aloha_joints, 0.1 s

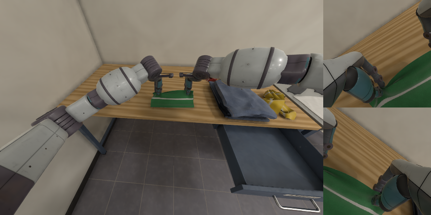R joints -52 141 72 98 57 -58 69, 852 -117 883, 1 -1 -100, 100 6 1, 0, tips 21 45 154, 32 62 155, 7 62 155. L joints 91 31 -57 99 34 -87 55, 840 85 878, 1 0 -100, -100 -5 -1, 0, tips 22 -46 154, 37 -63 154, 6 -62 155. Torso joints 375. Base. Head 5 45. Camera 236 7 1327, 70 6 -71, 9 -100 0
[1.587, 0.548, -1.000, 1.728, 0.598, -1.520, 0.958, 0.00, 0.022, -0.046, 0.154, 0.037, -0.063, 0.154, 0.006, -0.062, 0.155, -0.907, 2.460, 1.260, 1.708, 0.998, -1.006, 1.206, 0.00, 0.021, 0.045, 0.154, 0.032, 0.062, 0.155, 0.007, 0.062, 0.155, 0.375, 0.000, 0.000, 0.000, 0.087, 0.785]

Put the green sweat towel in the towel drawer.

[1.594, 0.562, -0.989, 1.775, 0.601, -1.544, 0.963, 0.00, 0.025, -0.079, 0.140, 0.029, -0.046, 0.146, 0.007, -0.052, 0.149, -0.879, 2.440, 1.261, 1.756, 0.998, -1.035, 1.231, 0.00, 0.025, 0.077, 0.140, 0.028, 0.041, 0.145, 0.007, 0.052, 0.149, 0.375, 0.000, 0.000, 0.000, 0.088, 0.785]
